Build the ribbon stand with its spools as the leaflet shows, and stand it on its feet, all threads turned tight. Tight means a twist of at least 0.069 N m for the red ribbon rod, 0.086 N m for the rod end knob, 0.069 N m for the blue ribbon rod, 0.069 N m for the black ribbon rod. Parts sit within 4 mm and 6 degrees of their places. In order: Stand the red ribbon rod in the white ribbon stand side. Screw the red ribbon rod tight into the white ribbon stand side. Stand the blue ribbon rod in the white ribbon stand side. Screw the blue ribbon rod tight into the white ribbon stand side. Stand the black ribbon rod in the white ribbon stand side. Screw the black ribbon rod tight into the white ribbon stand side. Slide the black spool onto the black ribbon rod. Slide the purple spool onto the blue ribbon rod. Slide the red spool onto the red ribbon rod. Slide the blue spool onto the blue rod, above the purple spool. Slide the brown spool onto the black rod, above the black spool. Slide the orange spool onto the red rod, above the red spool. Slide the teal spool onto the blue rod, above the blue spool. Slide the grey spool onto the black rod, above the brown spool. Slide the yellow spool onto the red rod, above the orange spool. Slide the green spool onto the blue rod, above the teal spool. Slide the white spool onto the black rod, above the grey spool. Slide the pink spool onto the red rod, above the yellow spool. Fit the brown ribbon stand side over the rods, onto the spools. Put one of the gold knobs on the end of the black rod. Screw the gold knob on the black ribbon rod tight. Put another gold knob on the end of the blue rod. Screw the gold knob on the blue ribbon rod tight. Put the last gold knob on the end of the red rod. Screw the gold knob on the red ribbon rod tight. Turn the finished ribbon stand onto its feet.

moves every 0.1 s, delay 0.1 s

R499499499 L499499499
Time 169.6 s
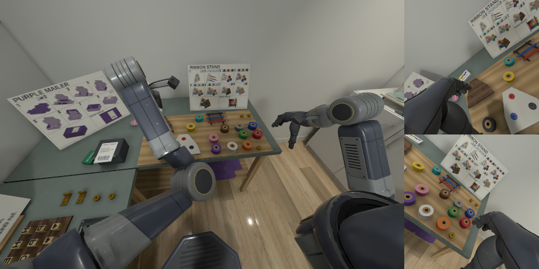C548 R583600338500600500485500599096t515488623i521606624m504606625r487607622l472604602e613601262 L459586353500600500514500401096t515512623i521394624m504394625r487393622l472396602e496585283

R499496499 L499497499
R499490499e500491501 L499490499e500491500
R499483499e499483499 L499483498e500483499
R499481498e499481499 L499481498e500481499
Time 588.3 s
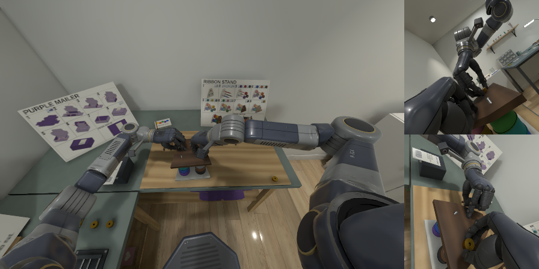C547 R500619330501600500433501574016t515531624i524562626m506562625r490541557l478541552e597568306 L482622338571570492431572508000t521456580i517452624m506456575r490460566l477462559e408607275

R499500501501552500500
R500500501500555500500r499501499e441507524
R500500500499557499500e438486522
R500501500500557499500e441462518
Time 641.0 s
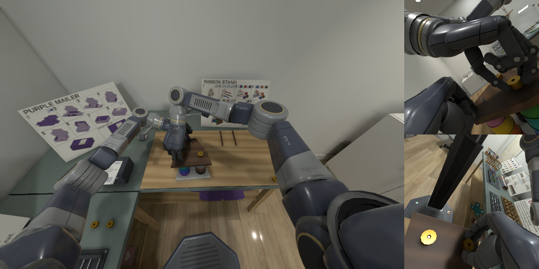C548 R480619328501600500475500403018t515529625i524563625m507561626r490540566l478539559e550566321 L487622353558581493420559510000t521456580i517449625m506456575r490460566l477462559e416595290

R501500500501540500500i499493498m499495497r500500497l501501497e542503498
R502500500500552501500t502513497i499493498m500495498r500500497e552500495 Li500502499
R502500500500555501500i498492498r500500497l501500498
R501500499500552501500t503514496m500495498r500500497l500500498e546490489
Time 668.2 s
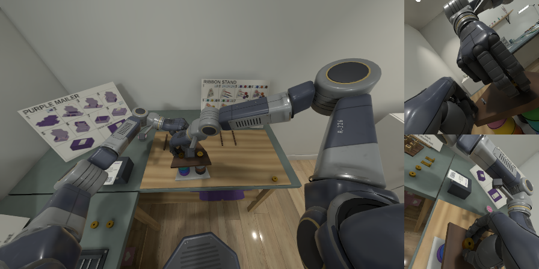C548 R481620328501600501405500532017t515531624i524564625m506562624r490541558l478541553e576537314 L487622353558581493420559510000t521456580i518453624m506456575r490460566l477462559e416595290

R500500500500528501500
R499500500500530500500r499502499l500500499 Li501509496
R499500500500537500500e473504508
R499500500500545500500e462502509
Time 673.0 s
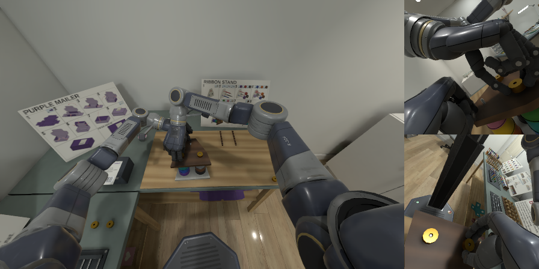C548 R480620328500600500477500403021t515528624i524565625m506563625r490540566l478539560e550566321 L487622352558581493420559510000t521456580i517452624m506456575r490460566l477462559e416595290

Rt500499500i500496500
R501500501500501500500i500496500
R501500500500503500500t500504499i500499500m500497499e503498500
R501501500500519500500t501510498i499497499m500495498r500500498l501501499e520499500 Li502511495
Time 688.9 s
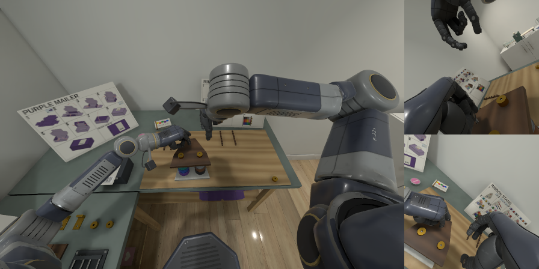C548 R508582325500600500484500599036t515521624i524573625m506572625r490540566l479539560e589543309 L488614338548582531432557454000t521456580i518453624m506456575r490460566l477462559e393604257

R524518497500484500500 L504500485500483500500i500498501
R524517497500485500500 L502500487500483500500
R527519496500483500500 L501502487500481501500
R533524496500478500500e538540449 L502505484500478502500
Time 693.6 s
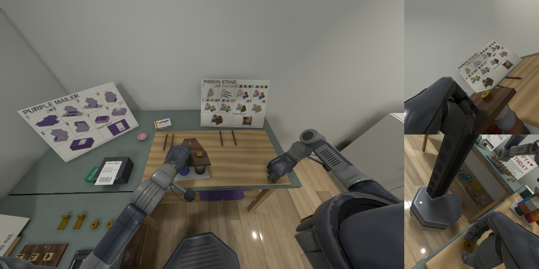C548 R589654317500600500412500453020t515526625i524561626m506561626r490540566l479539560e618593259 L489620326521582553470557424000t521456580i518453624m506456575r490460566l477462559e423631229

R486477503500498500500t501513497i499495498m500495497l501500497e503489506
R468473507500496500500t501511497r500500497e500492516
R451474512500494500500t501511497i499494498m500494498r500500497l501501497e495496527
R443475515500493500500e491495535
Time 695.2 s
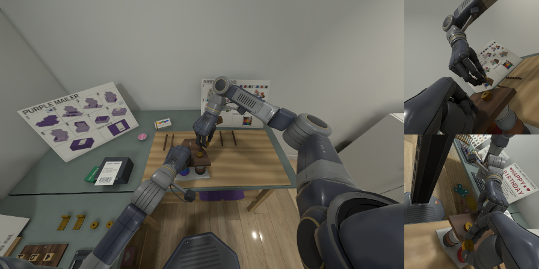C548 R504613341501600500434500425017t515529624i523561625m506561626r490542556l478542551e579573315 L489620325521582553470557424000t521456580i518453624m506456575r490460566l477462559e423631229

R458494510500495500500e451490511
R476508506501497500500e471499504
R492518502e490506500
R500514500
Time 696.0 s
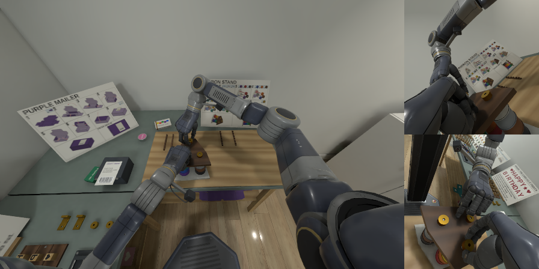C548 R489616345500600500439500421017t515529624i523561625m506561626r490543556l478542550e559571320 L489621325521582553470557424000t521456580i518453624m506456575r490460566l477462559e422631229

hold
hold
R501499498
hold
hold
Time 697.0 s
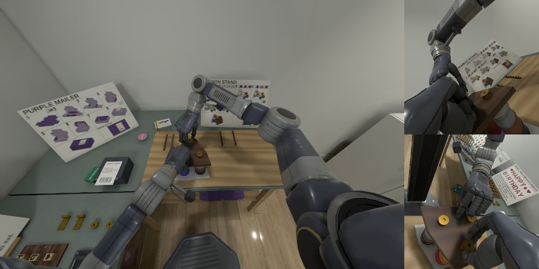C548 R489616345500600500439500421017t515529624i523561625m506561626r490543556l478542550e560571320 L489622326521582553470557424000t521456580i518452625m506456575r490460566l477462559e422631228

L500507498
L501508499
L501509500i500502499
R501500500 L501510501i500503499
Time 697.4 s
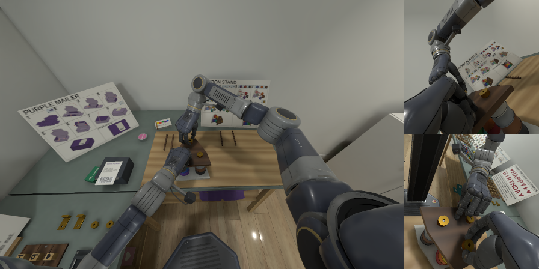C548 R489615345500600500439500421017t515529624i523561625m506561626r490543556l478542550e560571321 L489622325521581554470558424000t521456580i517450625m506456575r490460566l477462559e420630228

hold
L500510501
Li500504499
hold
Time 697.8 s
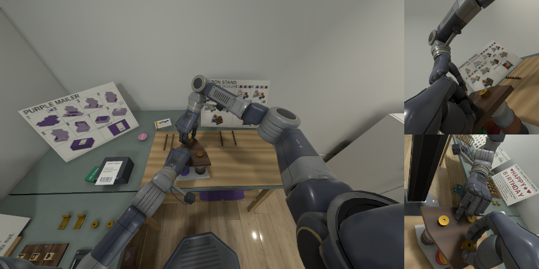C547 R489616346500600500439500421017t515529624i523561625m506561626r490543556l478542550e560571321 L489623325522581555470559425000t521456580i517449625m506456575r490460566l477462559e419630228

Li501506498
R500502500 L500511502
R500505500 Li501507498
R500507501 L500512501i501507497
R500508501 Li501508497
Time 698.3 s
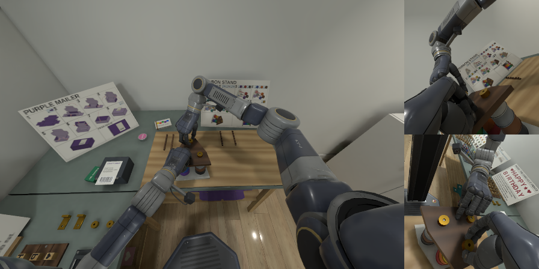C547 R489617346500600500439500421017t515529624i523561625m506561626r490543556l478542550e559571321 L489623326522581555470559425000t521456580i517449625m506456575r490460566l477462559e419630228

R500506500 L501512502
Li501507498
hold
R501501500
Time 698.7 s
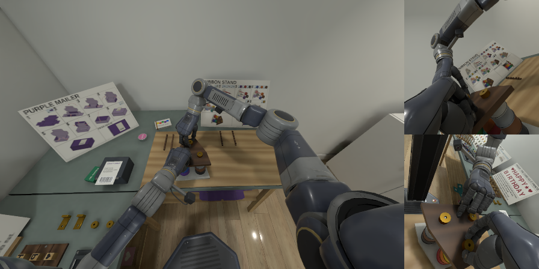C547 R489619346500600500439500421017t515529624i523561625m506561625r490543556l478542550e559573320 L489623326522581555471559425000t521456580i517451625m506456575r490460566l477462559e419630228

Li501508497
R500501500500513500500
R500500500500536500500e537509493
R501500500500550500500
R502500500500553501500e549506485
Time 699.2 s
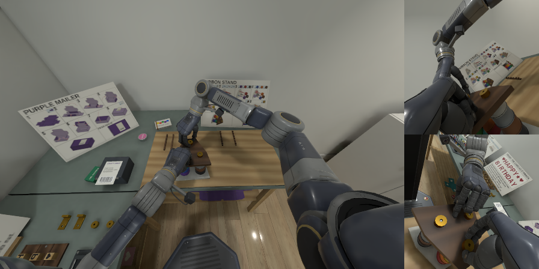C547 R489619346501600501428501431017t515529624i524561625m506561625r490543556l478542550e567574319 L489623326522581555471559425000t521456580i517451625m506456575r490460566l477462559e420630228

R501500500500551501500
R500500499500546501500
R500500499500542501500e521485493
R500500499500540500500e511486497
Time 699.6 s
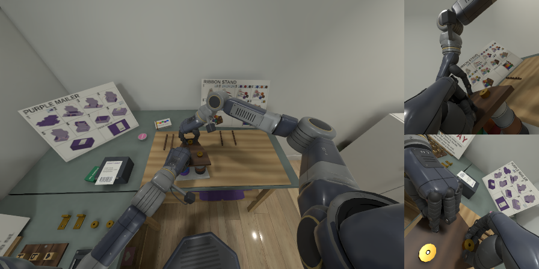C547 R489619346501600500400501509017t515529624i524561625m506561626r490543556l478542550e584575313 L489622326522581555470559425000t521456580i517451625m506456575r490460566l477462559e419630228

R500500499500539500500
R500500499501539500500 Li501508497
R500500499501541500500
R500500499500544500500
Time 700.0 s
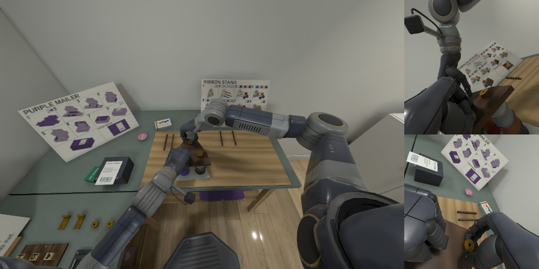C547 R489619346500600500423500564017t514529624i524561625m506562626r490543556l478542550e586569313 L489622326522581555471559425000t521456580i517451625m506456575r490460566l477462559e419630228

R500500500500546500500e468499513
R500500500500551499500 Li501507497
R500500499500555499500e445501514
R500500499501557499500 Li501506497
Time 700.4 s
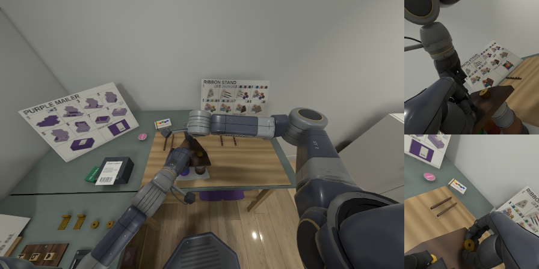C547 R489619346499600499483500598017t514529624i524561625m506562626r490543556l478542550e573570318 L489623326522581555471559425000t521456580i517451625m506456575r490460566l477462559e419630228

R500500499500557499500e442495506
R500501499499557499500e445474504 Li501505498e499501500
R500500499500551499500e453466501
R500499499500531499500e472480497
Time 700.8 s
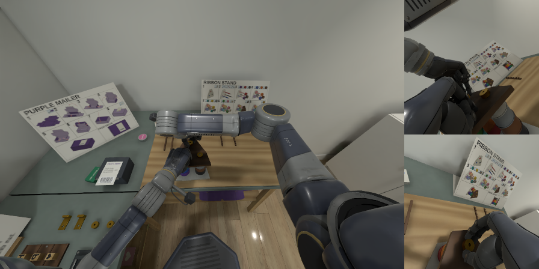C547 R489620346499600500563501577017t514529624i524561625m506562626r490543556l478542550e550566322 L489623326522581555471559425000t521456580i517451625m506456575r490460566l477462559e419630228

R500499499 Li501505498
Li501504498
R500499499500500500500
hold
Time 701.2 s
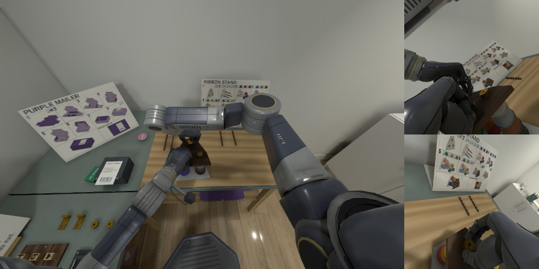C548 R489619346500600500582500558017t514529624i524561625m506562626r490543556l478542550e543560321 L489622326522581555471559425000t521456580i517451625m506456575r490460566l477462559e419630228

R500500499t501508498i500496499m500495498 Li500503499
Rt500502500i500499500m500498500e499496500
R500500499500499500500t500499500i500501500m500501500 Le499500500
Rt500497500i499502500m500502500e500496500
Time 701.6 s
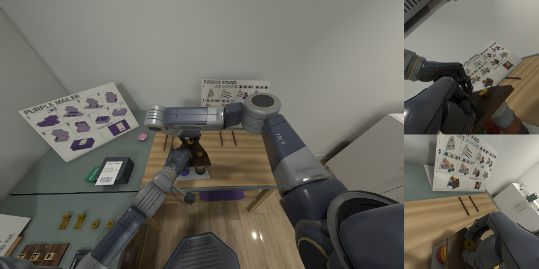C547 R489619346500600501582500558019t515529624i524562626m506563626r490543556l478542550e543560321 L489623326522581555471559425000t521456580i517450625m506456575r490460566l477462559e419630228

R501500500500494500500t500496500i499503500m500503500 Le501502500
R501500500500474500500t500495500i500505500m500505500e519489501
R501500500500455500500i500506499m500507499r500499502l500499501 Le501502500
R502499500500446500500m500504499r500498506l500498505
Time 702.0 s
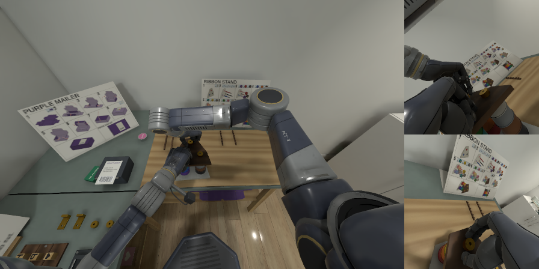C547 R489618346500600501563500578027t514525624i524567626m506567626r490543556l478542551e546556322 L489622326522581555471559425000t521456580i517449625m506456575r490460566l477462559e420630229

R502500500499444500500i500502500r500498504l500498504
R501501500499444500500r500497504l501499506e555496492
R501500500500445501500r500499505e552497488 Li501505498
R501500500500450501500l501500504
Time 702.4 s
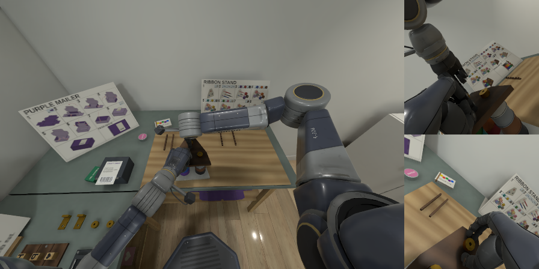C547 R489619346501600500494501600032t514523624i524570625m506570625r490540561l478539555e567552320 L489623326522581555471559425000t521456580i517449625m506456575r490460566l477462559e419630228

R501500500500455501500m501500500l500500502e536502487
R500500501500459501500 Li500504498
R500499502500463501500r500500501 Li500503499
R500499502500466501500
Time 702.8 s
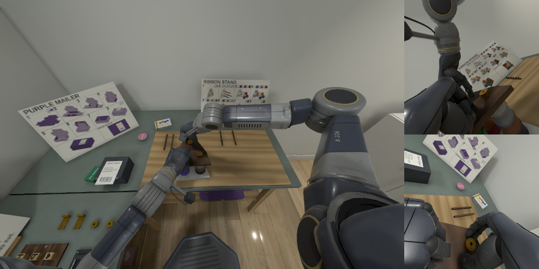C547 R489619346501600500426501567032t514523624i524570625m507570625r490540565l479539559e583552315 L489622326522581555470559425000t521456580i517450625m506456575r490460566l477462559e419630228

R501499501500466501500
R501499501500465501500
R500500501500464500500e492543502
R500501500500462500500e483544504
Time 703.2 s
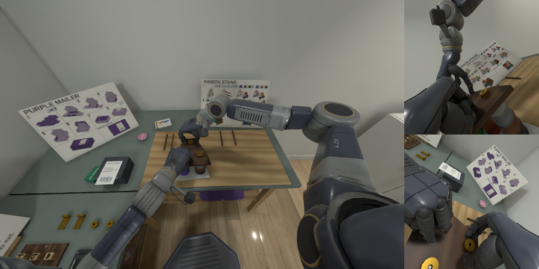C547 R489619346500600500404500527032t514523624i524570625m507570625r490540566l479539559e587562313 L489622326522581555470559425000t521456580i517450625m506456575r490460566l477462559e419630228

R501502500500457499500
R500501500500451499500
R499500500500447500500e452497515
R500500500500446500500
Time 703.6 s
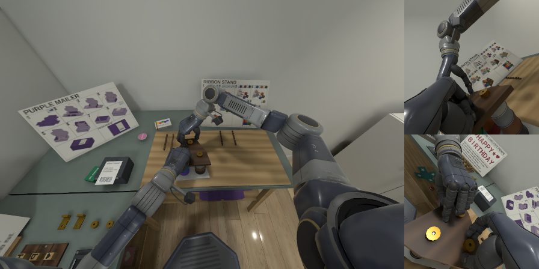C547 R489619346501600500407500464032t514523624i524570625m507570625r490540566l479539559e575574317 L489622326522581555470559425000t521456580i517450625m506456575r490460566l477462559e419630228

R500499500500463500500
R500499499500485500500
hold
hold
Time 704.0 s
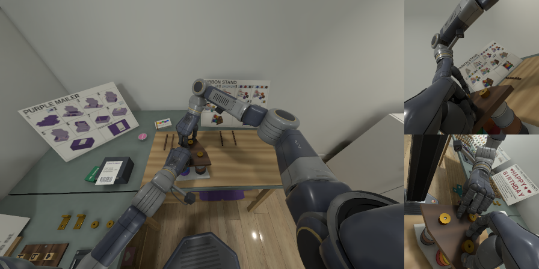C547 R489619345499600499439499421032t514523624i524570625m507570625r490540566l479539559e560572321 L489622326522581555470559425000t521456580i517450625m506456575r490460566l477462559e420630228

hold
hold
R500501501
R501501502
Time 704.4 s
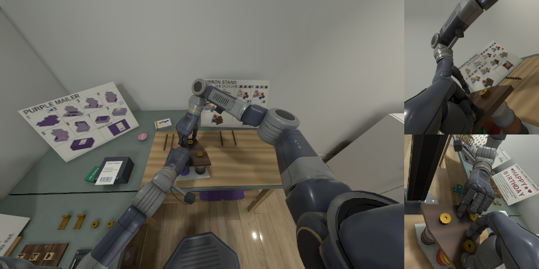C547 R489619346500600500439500421032t514523624i524570625m507570625r490540566l479539559e560572321 L489622326522581555470559425000t521456580i517450625m506456575r490460566l477462559e419630228

hold
hold
R500500500t501502500i500497500m500497500
R500500500501501500500t501505500i500495500m500495500
Ri500495500m500495500
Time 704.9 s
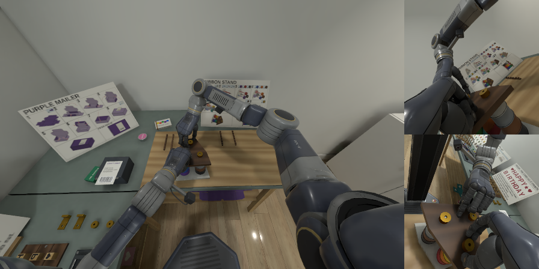C547 R489619346500600500439500421030t515524624i524568625m507569625r490540566l479539559e559572321 L489622326522581555470559425000t521456580i517450625m506456575r490460566l477462559e419630228

R501500500500501500500t500504500i500495500m500495500
Rt500504500i500495500m500495500
R500500500500501500500i500495500m500495500
R500500500500501500500t500499500i500499500m500494500
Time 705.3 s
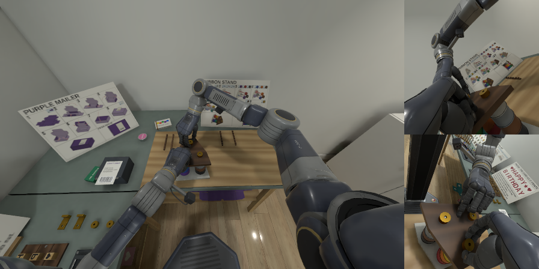C547 R489619346500600500438500422020t515528624i524563626m507563626r490540566l479539559e560572321 L489622326522581555470559425000t521456580i517450625m506456575r490460566l477462559e419630228

R501500500500505500500t500503499i500498499m500499499
R501501500500523500500t501508498i499496498m499497498r500501499l500500499e526502496
R501501501500542500500t501513497i499494498m499496497r500500497l500500497
R502500500500550500500t501513497l501500497
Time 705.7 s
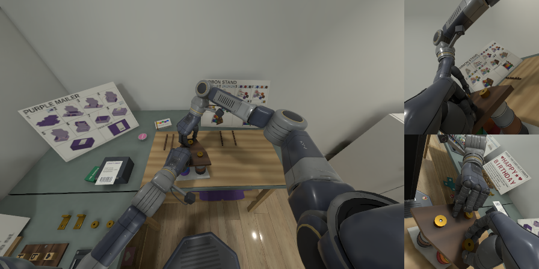C547 R489619346501600501421501439018t515529624i524562625m506561625r490540565l479539559e565572320 L489622326522581555470559425000t521456580i517450625m506456575r490460566l477462559e420630228

R501500500500552501500t501513497i499493498m500495498r500500497e545500485
R500500500500548501500t502512497r500500497l501501498
R500500499500542501500r500500497l500500498
R500500499501539501500r500500497l500500498e516479495
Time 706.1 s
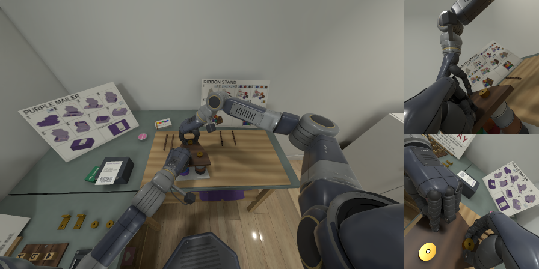C547 R489619346501600500400501509017t514530624i524562625m506561625r490540561l479540555e583572314 L489623326522581555470559425000t521456580i517450625m506456575r490460566l477462559e419630228

R500500499500539501500r500500497l500500498e508482498 L500513502
R500500499500538501500
R500500500500538500500r500501498l500501498
R500500500500540500500
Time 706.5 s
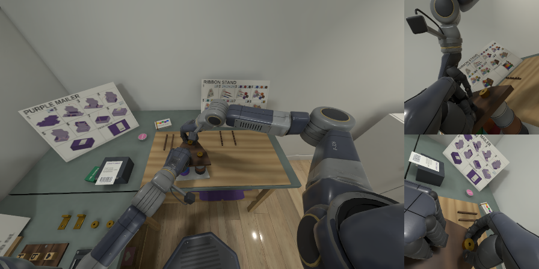C547 R489620346500600500421500562017t514530624i524562625m506561625r491540558l479540553e587565313 L489623326522581555470559425000t521456580i517450625m506456575r490460566l477462559e419630228

R499500500500543500500
R499500500500546500500r499501499l500501499e464497514
R500500500500551500500
R500500500500555499500e445503513
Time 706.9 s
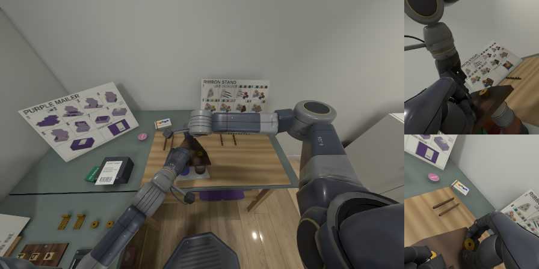C547 R489619346499600500476500597017t514530624i524562625m506561625r490541557l478541551e577563318 L489622326522581555470559425000t521456580i517450625m506456575r490460566l477462559e419630228

R499500500500557499500t503512497r500501499
R499500500500557499500e441500505
R500501500499557499500e445479502
R500500500500549499500e455471498 Le500501500
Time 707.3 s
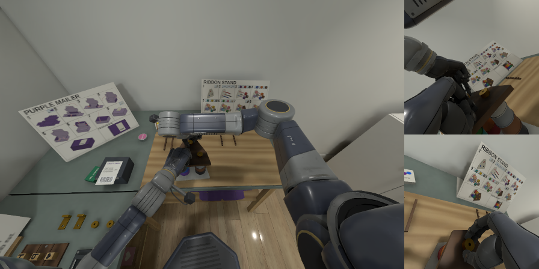C547 R489620346499600500558500582017t514530624i524562625m506561625r490542556l478542551e554565322 L489623326522581555471559425000t521456580i517449625m506456575r490460566l477462559e419630229

R500499500500527499500
Li501505498
hold
hold
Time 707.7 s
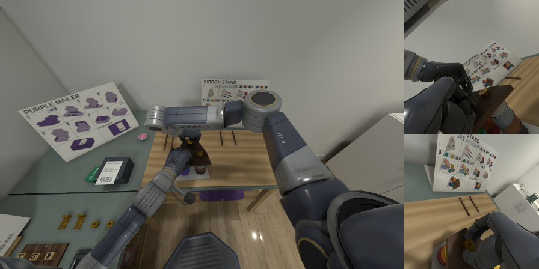C547 R489619346500600501582499558017t514530624i524562625m506561625r490542556l478542551e542558321 L489623326522581555471559425000t521456580i517449625m506456575r490460566l477462559e419630228

Rt502508498i499496499m500497499e498493499 Li501504498
R500500500t500501500i500499500m500499500 Le499500500
R499500500499499500500t500499500i500501500m500501500e498491499
R499500500499495500500t500498500i500502500m500503500e501490499
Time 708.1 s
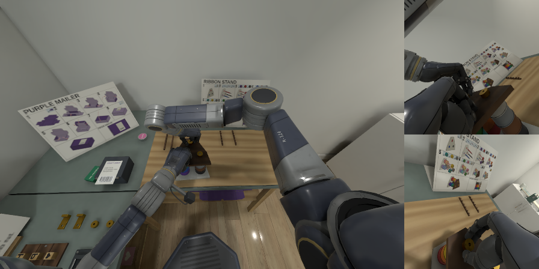C547 R489619346500600501582499558018t514529624i524562626m506562625r490542556l478542551e542555321 L489622326522581555471559425000t521456580i517450625m506456575r490460566l477462559e419630229

R500500500499476500500t501497500i500504500m500504500 Li500503499
R500500500499456500500t501494500i500507500m500507500r500499501l500499501e532486501
R501500500500447500500t501496500m500506500r500497503l500499504
R502500499500444500500r500499506l500499503
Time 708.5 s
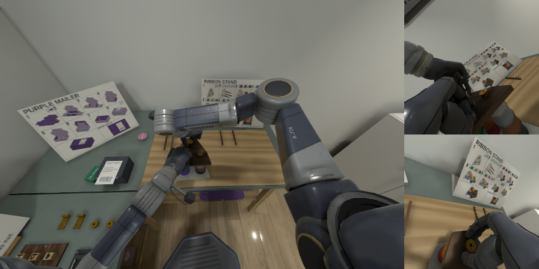C547 R489619347500600500556500583026t514526624i524566626m506567626r490542556l478541551e549550321 L489622326522581555470559425000t521456580i517450625m506456575r490460566l477462559e420630229

R502500499500444500500m500501500r500499505l501498505
R501500500500445500500l500500503e554500490
R500500500500451500500r500500502l500500503
R501500500500457500500r500500502l500500502e534502489
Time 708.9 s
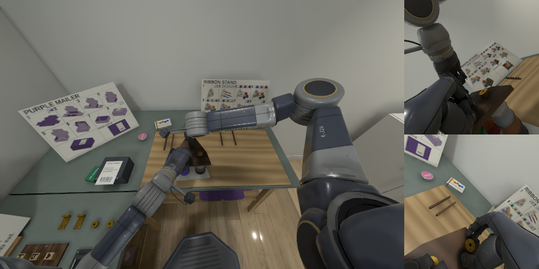C547 R489620346501600501467500594032t515523624i524570626m506570626r490540562l478540557e571549318 L489623326522581555471559425000t521456580i517449625m506456575r490460566l477462559e419630229

R501500500499461500500r500500502l501499503
R501500501499465501500r500500502l501499502
R500500502499467501500r500500502
R500500502500468501500 Li501504498
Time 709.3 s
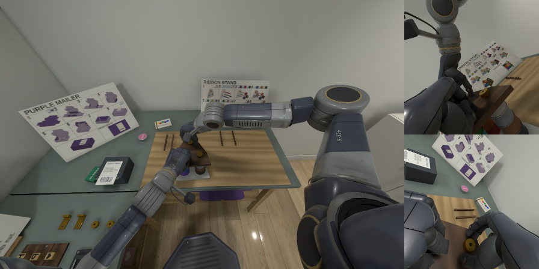C547 R489620346501600500421501561032t515523624i524570626m506570626r490540565l479539560e584551314 L489623326522581555471559425000t521456580i517449625m506456575r490460566l477462559e419630228

R500499501500467501500
R500500501500465500500e498546501
R500500501500463500500e489554502
R500501500500459500500e476549504
